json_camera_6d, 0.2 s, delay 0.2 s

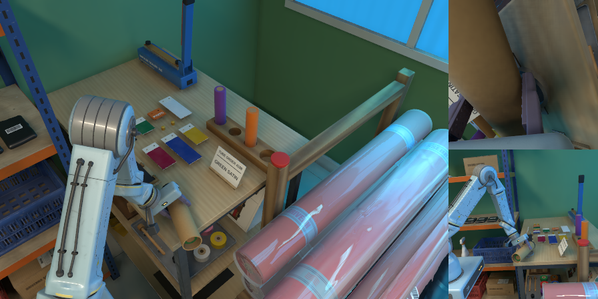R -156 189 1079, 50 55 67, -80 59 11, 54. Base. Camera 917, 0 -72 -69
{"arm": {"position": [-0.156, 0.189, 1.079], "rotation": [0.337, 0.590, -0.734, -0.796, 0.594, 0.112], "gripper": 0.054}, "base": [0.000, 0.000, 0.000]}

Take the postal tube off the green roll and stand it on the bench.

{"arm": {"position": [-0.156, 0.190, 1.080], "rotation": [0.337, 0.588, -0.735, -0.795, 0.596, 0.113], "gripper": 0.045}, "base": [0.000, 0.000, 0.000]}
